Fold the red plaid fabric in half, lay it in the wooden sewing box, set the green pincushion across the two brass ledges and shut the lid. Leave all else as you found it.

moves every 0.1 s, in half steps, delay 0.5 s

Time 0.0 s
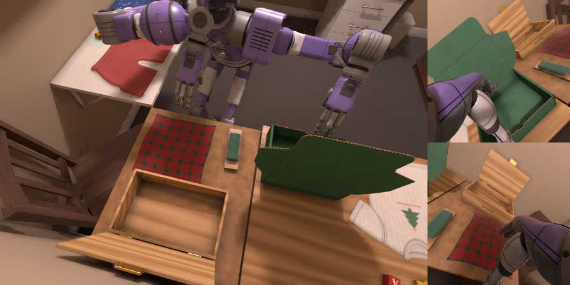C561 R486644378500600500460500409096t515488623i521606624m504606625r487607622e422608413 L591639351500600500541500591096t515512623i521394624m504394625r487393622e630637423

hold
R500496500 L500496500
R500488500e502490502 L500488500e498500491
R500478500e501478504 L500478502e498494489
R500468500e500468508 L500468502e498482491
R500460502e502458511 L500460500e500470492
R500452502e502458509 L500452500500500500500e497470485
R500448500e502456509 L500450500e497468485
R500450500498500500500e502454509 L500450500e498462491
R500456500e502454509 L500454500500500500500e499460494
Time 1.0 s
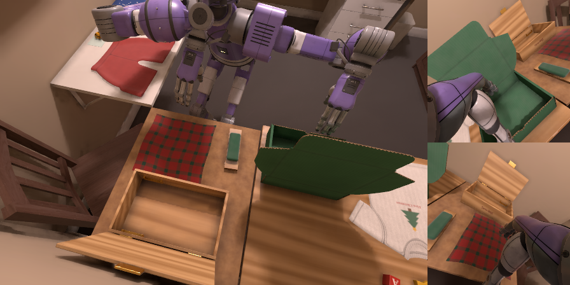C561 R486640378500600500460500409096t515488623i521606624m504606625r487607622e423605413 L591635352500600500541500591096t515512623i521394624m504394625r487393622e630636422

R500454500e502454509 L500454500e499460494
R500452498e502452509 L500452498e499460494
R500456500e503454507 L500456500e499460496
R500456500e503456507 L500456500e499460496
R500456500e503454507 L500456500e499460496
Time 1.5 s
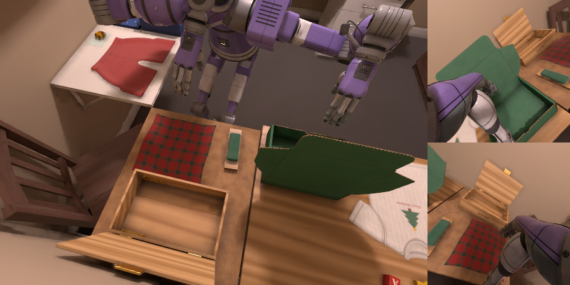C561 R486627378500600499459499409096t515488623i521606624m504606625r487607622e423594416 L591622352500600500541500591096t515512623i521394624m504394625r487393622e629627418

R500452500e502452509 L500452500e499458496
R500452500e502450509 L500450500e499456496
R500454500e502452509 L500454500e500458498
R500454500e502452509 L500454500e500458500
R500452500e502452509 L500454500e500456498
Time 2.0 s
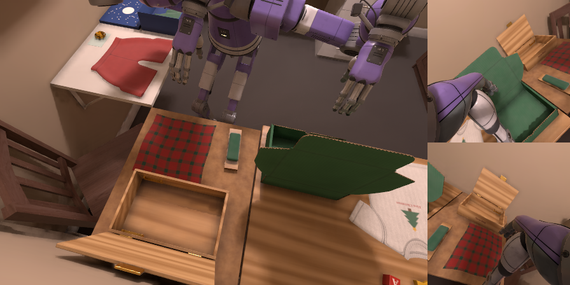C561 R486615378500600499459499409096t515488623i521606624m504606625r487607622e424581418 L591610352500600499541501591096t515512623i521394624m504394625r487393622e629616417

R500452500500500502500e504450511 L500452500498500500500e498458498
R500456500e504450511 L500454500e500458500
R500460500500500500500e501456513 L500460500500500500500e500460502
R500464500e499456514 L500464500e500460502
R500470500e501458515 L500470500e501464506
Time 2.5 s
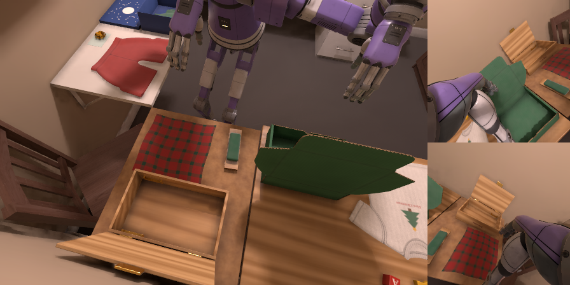C561 R486602378500600499459499409096t515488623i521606624m504606625r487607622e424568420 L591597352500600499541501591096t515512623i521394624m504394625r487393622e629604416

R498486500e500476510 L498484500e499478504
R498494498502500498500 L498494498502500500500e497490495
L500500498
R500500500500500500500
hold
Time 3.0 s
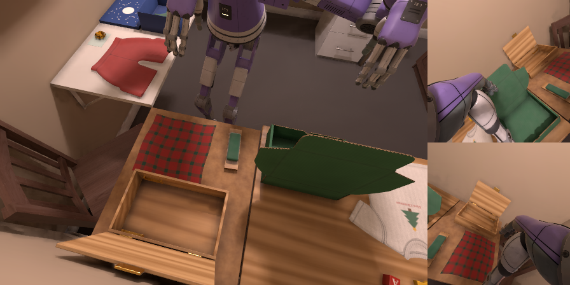C561 R486591378500600499460499409096t515488623i521606624m504606625r487607622e425555424 L591586352500600499541501591096t515512623i521394624m504394625r487393622e629593416

hold
hold
R502498500
R506502501501500496500
R511510504504500489500
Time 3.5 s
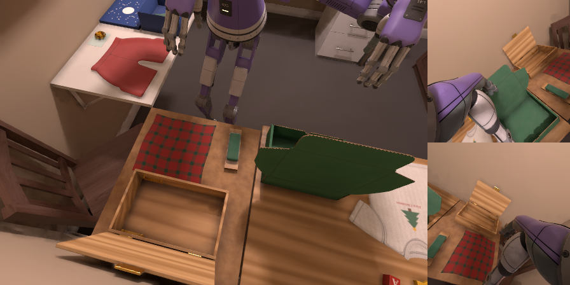C561 R486590378500600500459500409096t515488623i521606624m504606625r487607622e425553425 L591585351500600500541500591096t515512623i521394624m504394625r487393622e628590416

R517518508508500481500
R524522511510500473500
R534526515513502466500e487530501
R539526518517504461500 L500500500
R546526522520506453500
R550526527523508448500
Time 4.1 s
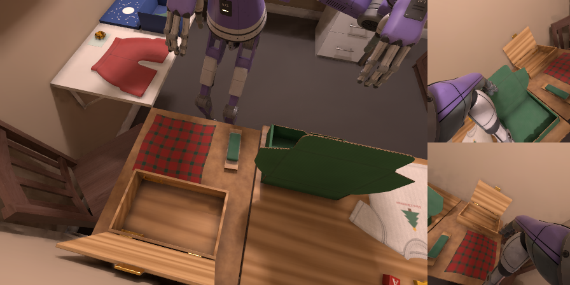C561 R487591379504600502460503409096t515488623i521606624m504606625r487607622e424554424 L591585351500600500541500591096t515512623i521394624m504394625r487393622e628590416

R555520530529512441500e478566510
R555508532532516435500e478566516
R554498534537518430500e479574520
R551486531542522427500e478580526
R542474525549526423500e483586531
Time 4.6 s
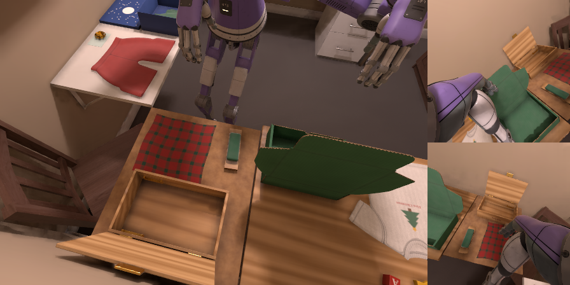C561 R498598383536592514462528412096t515488623i521606624m504606625r487607622e421564424 L591585351500600500541500591096t515512623i521394624m504394625r487393622e628590416

R531462519556528420500e483588539
R516454510563532417500
R502442498567534414500
R494422491573532407500e499584553
R487402483574526403500e508570540
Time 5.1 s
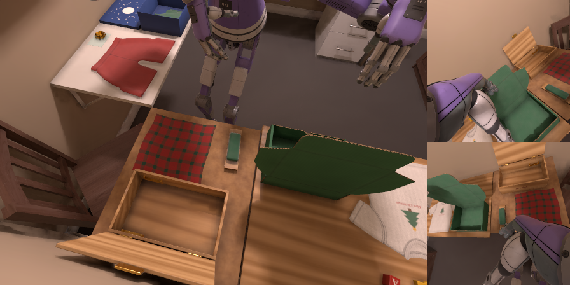C561 R515597393584547527482572433096t515488623i521606624m504606625r487607622e416583429 L591585351500600500541500591096t515512623i521394624m504394625r487393622e628590416

R481390475569520404500e517558524
R471390471567514404500e526552514
R456396466568510402500e531548509
R437414460570506402500
R426440454571502407500
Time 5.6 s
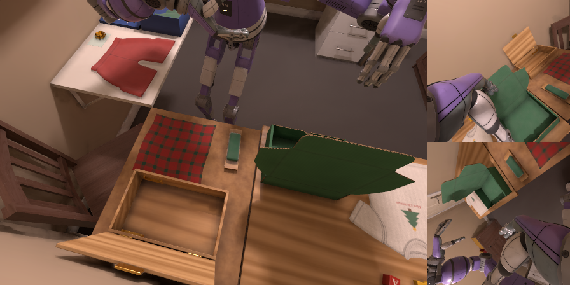C561 R519579393592461501538591483096t515488623i521606624m504606625r487607622e413606441 L591585351499600500541500591096t515512623i521394624m504394625r487393622e628590416

R419466450571500407500
R415494447571498407500
R419522450571496407500e541544511
R426546454570496411500e537538510
R433566459570496411500e538538512
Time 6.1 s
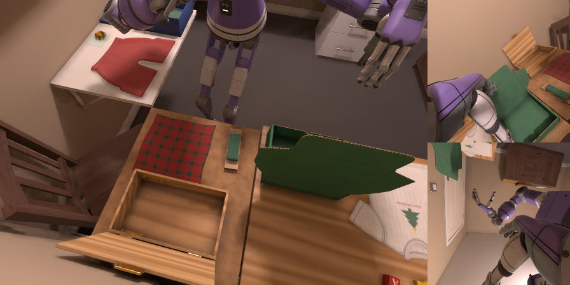C561 R506550383531420448595526517096t515488623i521606624m504606625r487607622e419619445 L591585351500600500541500591096t515512623i521394624m504394625r487393622e628590416

R445584470569496414500e540536513
R457596481566498418500e538534514
R471604494563500423500e536530514
R483608505564502428500e536528516
R488610516563504436500e533524517
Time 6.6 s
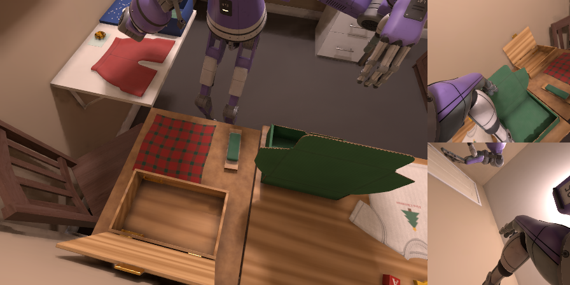C561 R482553367480469407577437505096t515488623i521606624m504606625r487607622e427629448 L591585351500600500541500591096t515512623i521394624m504394625r487393622e628590416

R491614525561508445500e528524522
R485622534561514454500e524526530
R474628544560518466500e519524537
R464634554560520478500
R454636564560522488500
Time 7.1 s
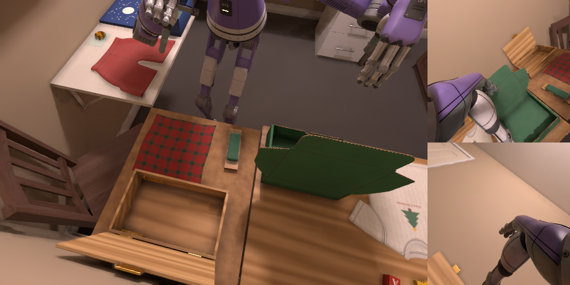C561 R472582363487543411516412455096t515488623i521606624m504606625r487607622e437638452 L591585351500600500541500591096t515512623i521394624m504394625r487393622e628590416

R450626571556522496500
R456610572551518499500e503514554
R464588566543514501500e507510544
R471570559536512502500
R477554550531510500500
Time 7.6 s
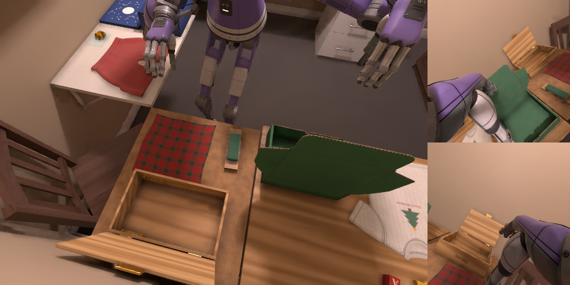C561 R467617375503585448478450416096t515488623i521606624m504606625r487607622e442645462 L591585351500600500541500591096t515512623i521394624m504394625r487393622e628590416

R485538540522506501500
R490526527514504501500
R495510513506502501500
hold
R500500500
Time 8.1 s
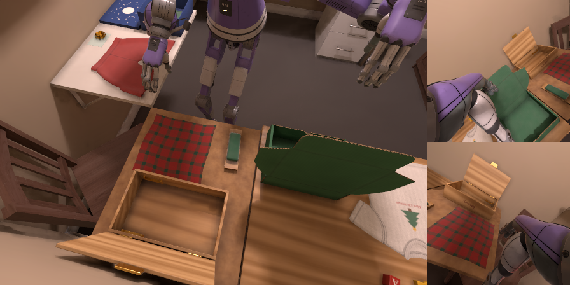C561 R456646395500599488463489408096t515488623i521606624m504606625r487607622e443648477 L591585351499600500541500591096t515512623i521394624m504394625r487393622e628590416

hold
hold
L500502500
L500510498502498498500
L503526497505494497500
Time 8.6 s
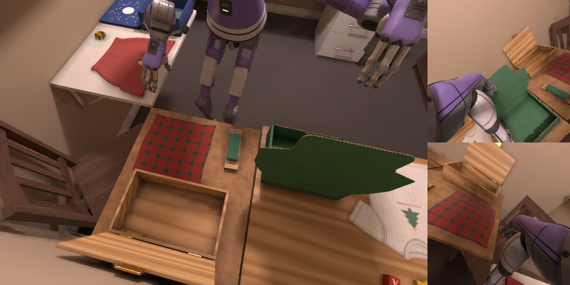C561 R454651402500600500460500408096t515488623i521606624m504606625r487607622e442648480 L591585351500600500541500591096t515512623i521394624m504394625r487393622e628590416

L503546495507492495500e495528503
L504568493509490496500e489542502
L500586492511488494500e487552505
L493600494514486493500e484554507
L484614501514486491500e478562508
L470626506514488491500e471572510
L455628511512490490500e461578508
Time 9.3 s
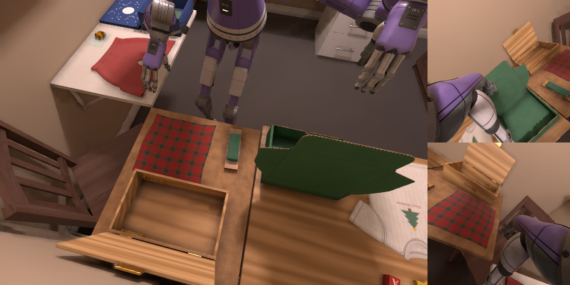C561 R454651401500600500460500408096t515488623i521606624m504606625r487607622e442648480 L592590351502600503537497593096t515512623i521394624m504394625r487393622e628593416

L437626515512494490500e454580507
L418622521510498492500e445580507
L400608528504502493500e439576508
L385592533499506496500e431574508
L374574537496508499500e425570507
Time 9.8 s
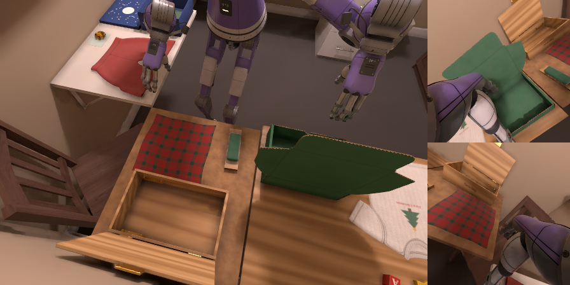C561 R454651401500600500460500408096t515488623i521606624m504606625r487607622e442648480 L589618351507598516525482595096t515512623i521394624m504394625r487393622e623609418

L367556539493510503500e423562506
L364536543491512506500e421554508
L364518545486512509500e421548508
L372502544485512511500e425538507
L386490545487510512500e431530506
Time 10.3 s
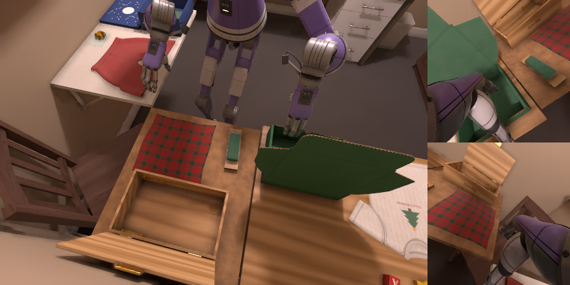C561 R454651401500600500460500408096t515488623i521606624m504606625r487607622e442648480 L565649357514596523523474594096t515512623i521394624m504394625r487393622e607630420

L400482540487508514500e440522506
L416480537487508514500e449518508
L432478533489508512500
L452482523494504509500
L470488514497502505500
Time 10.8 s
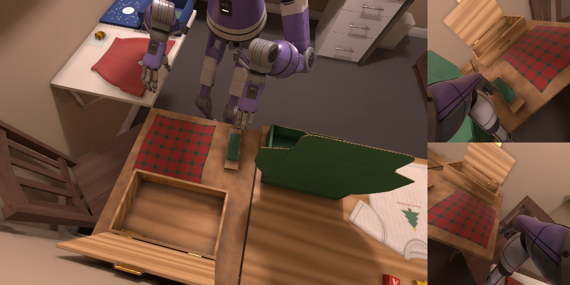C561 R454652401500600500460500408096t515488623i521606624m504606625r487607622e442648480 L529658368511599512533485593096t515512623i521394624m504394625r487393622e586644421

L488494508
L498498502500502502500
hold
L500502500500500500500
hold
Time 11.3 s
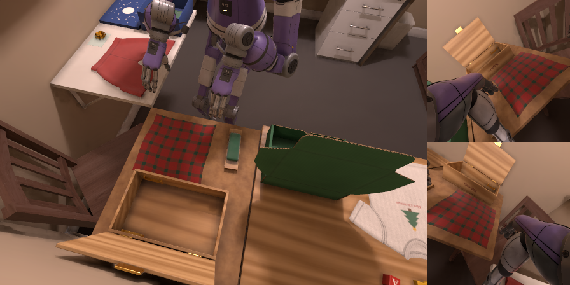C561 R454651402500600500460500408096t515488623i521606624m504606625r487607622e442648480 L508652377501600501540499592096t515512623i521394624m504394625r487393622e573648422

L500500500 B504500503
B516499509
B531499518
B545499527
B554500532
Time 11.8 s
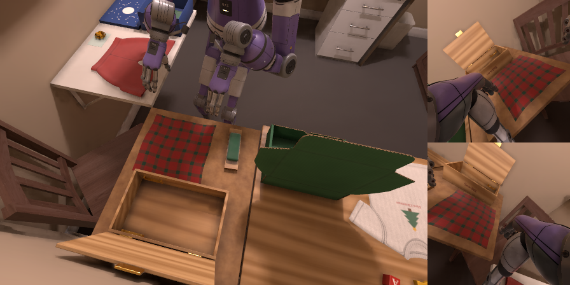C561 R454651401500600500460500408096t515488623i521606624m504606625r487607622e442648480 L506651378500600500541500591096t515512623i521394624m504394625r487393622e572649423

B559500534
B557499533
B550499530
B540499524
B525500515
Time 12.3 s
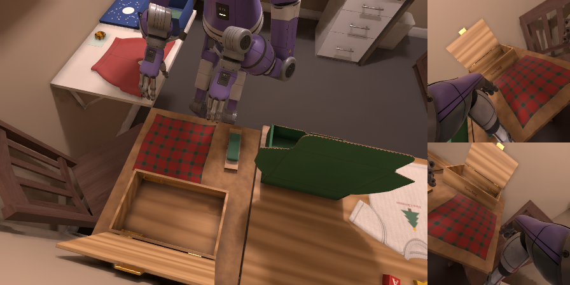C561 R453651388500600499464499407096t515488623i521606624m504606625r487607622e437648466 L506651368500600500536500593096t515512623i521394624m504394625r487393622e569649415

B510500507
hold
hold
hold
hold
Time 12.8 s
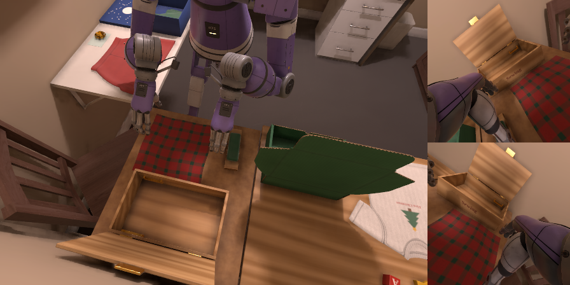C561 R452652354500600500475500403096t515488623i521606624m504606625r487607622e428648431 L507652340500600500525500597096t515512623i521394624m504394625r487393622e565649395

hold
R500500500
hold
hold
E498501
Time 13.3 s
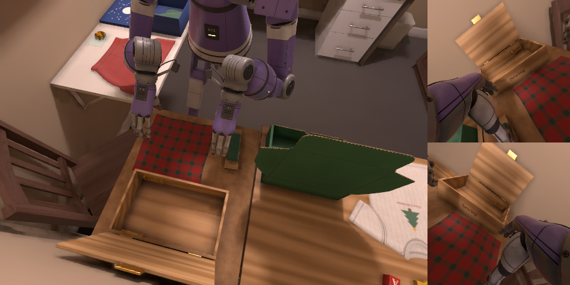C561 R453651352500600500476500403096t515488623i521606624m504606625r487607622e428648428 L508651338500600500524500597096t515512623i521394624m504394625r487393622e565649393

E482505
E452512
E419520
E396526
E390528
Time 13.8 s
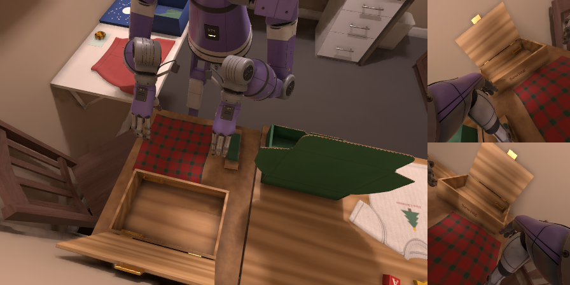C561 R453651352500600500476500403096t515488623i521606624m504606625r487607622e428648428 L508651338500600500524500597096t515512623i521394624m504394625r487393622e565649393

E404525
E436517
hold
hold
hold
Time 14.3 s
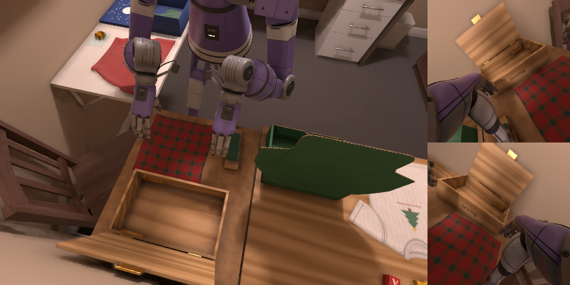C561 R453651352500600500476500403096t515488623i521606624m504606625r487607622e428648427 L508651338500600500524500597096t515512623i521394624m504394625r487393622e565649393

hold
hold
hold
R496516501t500501501i500499501m500498500r500498500 L488514503t500499500i500501500m500502500r500502500
R492532502t500507501i500493501m500493500r500493500 L475532506t500493501i500507501m500507500r500507500
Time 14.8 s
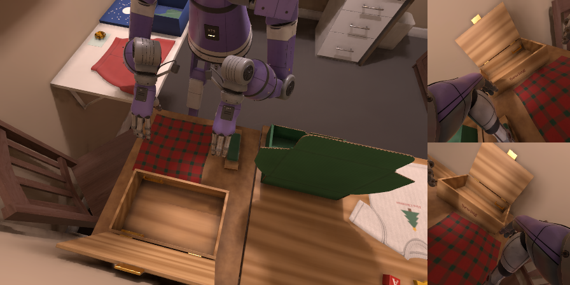C561 R453651352500600500476500403096t515488623i521606624m504606625r487607622e428648427 L508651338500600500524500597096t515512623i521394624m504394625r487393622e565649393

R490544502t500511501i500488501m500488500r500488500 L465544509t500491501i500512501m500512500r500512500
R488550501500498500500t500508501i500493501m500488500r500489500 L459550510498498500500t500492501i500507501m500512500r500512500
R488552501t500506500i500495500m500495500r500495500 L459552510t500494500i500505500m500505500r500505500
R488554501t500505501r500497500 L459554510t500498500i500501500m500499500r500503500
R488554501t500518501i500490501m500497500 L459554510500498500500t500488501i500508500m500502500
R488554501t500501500i500500499m500499500 L459554510t500498500i500501500m500502500
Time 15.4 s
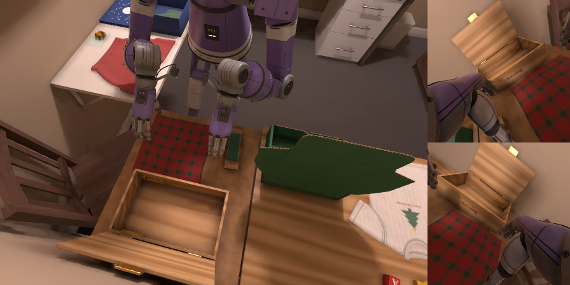C561 R452656352500600500476500403094t515492624i521601625m504602625r488602622e427648430 L505656339500600500524500597093t515508624i521399625m504398625r488398622e564649395

R490552500t500511500i500494501m500496500 L467550508t500490500i500504500m500503500
R492548502498498500500t500492499i500503499m500499500 L479548505t500503499i500498500m500501500
R496542501i500502500m500501500 L490542502
R500536500t500492499m500501500 L497536503e510500506
R502530500 L500530500
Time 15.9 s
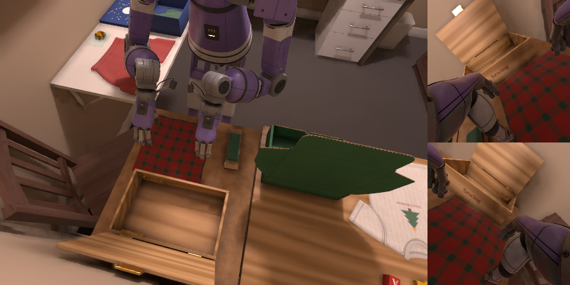C561 R448670352500600500477500403067t515508625i521589626m504592625r488593622e425648440 L494670342500600500522500597073t515496625i521410626m504407625r488407622e559651401

R500522500 L500524500
R500512500 L500512500
hold
hold
R500504500 L500504500m500499501
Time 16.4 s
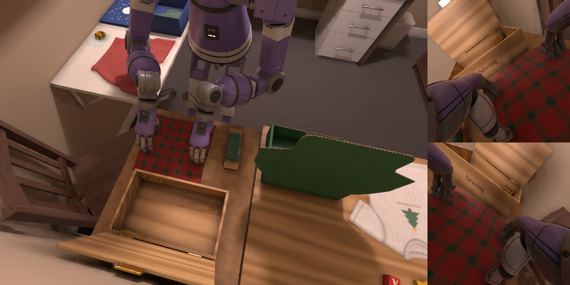C561 R447682352500600500478500402075t515502624i521592626m504592625r488593622e425647445 L490682343500600500522500597074t515497624i521408626m504408625r488408622e558652405

R500502502t500504501i500498500m500497501r500497500 L500502500t500496501i500501500m500503501r500503500
Rt500507500i500496500m500495500r500495500 Lt500493501i500504500m500505501r500505500
Rt500506500r500495500 Lt500494500m500505500r500505500
Ri500496500r500495500 Lt500496500i500504500m500505500r500505500
Rt500506500i500496500m500495500r500495500 Lt500497500i500504500r500505500
Ri500496500m500495500r500495500 Lt500496500i500504500m500505500r500505500
Rt500506500i500496500m500495500r500495500 Li500504500r500505500
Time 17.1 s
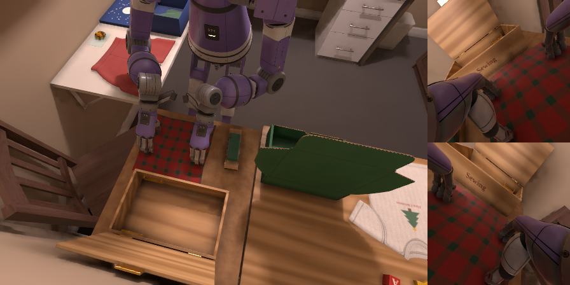C561 R447683352500600499478499402075t515502624i521592626m504592625r488592622e426648446 L490683342500600499522501597073t515497624i521408626m504409625r488408622e559652405

Rt500506500i500495500m500495500r500495500 Lt500496500i500504500m500505500r500505500
Rt500506500m500495500r500495500 Lt500495500i500504500m500505500r500505500
Rt500506500i500495500m500495500r500495500 Li500505500r500505500
Rt500506500i500495500m500495500r500495500 Lt500495500m500505500r500505500
Rt500506500i500495500m500495500r500495500 Lt500495500i500505500m500505500r500505500
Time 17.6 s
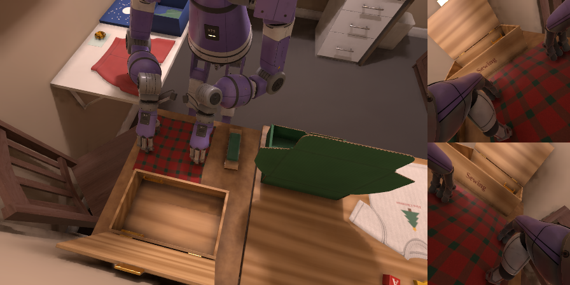C561 R447683352500600499478499402066t515505624i521585626m504587625r488584622e426648446 L490683342500600499522501597065t515493624i521415626m504411625r488417622e559652405

Rt500506500i500495500m500495500r500495500 Li500505500m500505500r500505500
Rt500506500i500495500m500495500r500495500 Lt500495500i500505500m500505500r500505500
Ri500494500m500495500r500495500 Li500506500m500505500r500505500
Rt500506500i500494500m500495500r500495500 Lt500495500i500506500m500505500r500505500
Rt500506500i500494499m500495500r500495500 Lt500495500i500507500m500505500r500505500
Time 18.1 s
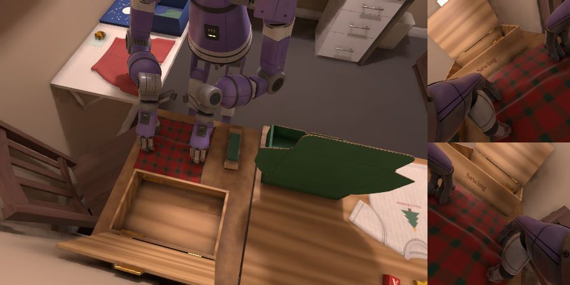C561 R447683352500600499478499402057t515509624i521580626m504582625r488576622e426648446 L490683342500600499522501597057t515489624i521420626m504414625r488424622e559652405

Ri500493499m500495500r500495500 Lt500495500i500507500m500506500r500505500
Rt500506500i500493500m500495500r500495500 Lt500495500i500508499m500506500r500505500
Rm500495500r500495500 Lt500495500i500503499m500506500r500505500
Rt501506500i500495500m500495500r500495500 Lt500495500m500506500r500505500
Rt501506500i500493500m500495500r500495500 Lt500494500m500506500r500505500
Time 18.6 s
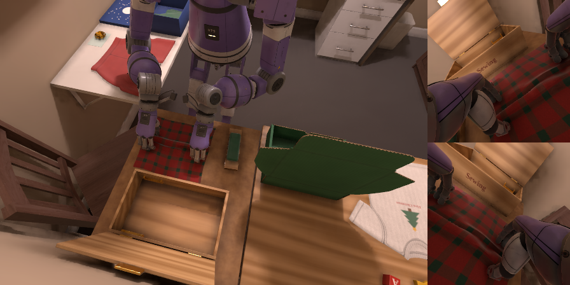C561 R447683352500600499478499402047t515513624i521576626m504575625r488568622e426648446 L490683342500600499522501597048t515485625i521424626m504419626r488432622e558652405

Rt500506500m500495500r500495500 Lt500494500r500505500
Rt500507500i500497499m500495500r500495500 Lt500493499m500502499r500505500
Rt500506500m500495500r500495500 Lt500493499r500505500
Rt500507500m500495500r500495500 Lr500505500
Rt500507500m500495500r500495500 Lt500495500r500505500
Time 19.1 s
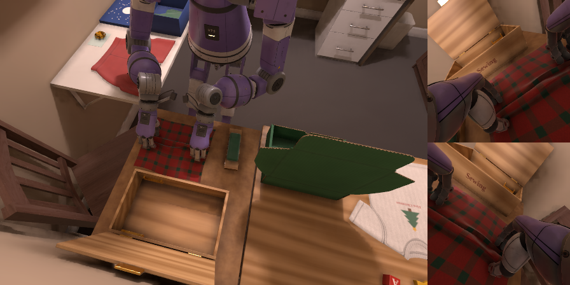C561 R447683352500600499478499402036t515517624i521569626m504568625r488560622e426648446 L490683342500600499522501597037t515479625i521429626m504426626r488440622e559652405

R498504499t500507500m500495500r500494500 Lt500496500r500505500
Rt500503499m500495500 Lt500496500
Rm500494500 Lt500495500
Rm500494500 Lt500494500
Rm500494499 Lt500494500
